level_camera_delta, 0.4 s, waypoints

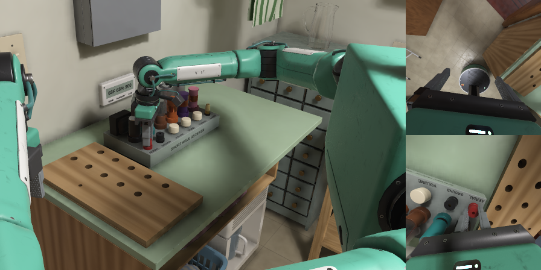R -124 593 1023, -1 100 0, -12 0 -99, 23. L -250 407 461, 0 100 0, 14 0 99, 110. Base. Camera 1572, 3 49 87, 100 -6 0

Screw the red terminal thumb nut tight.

R501500499499586499477 L500500500500500500500 B500500500
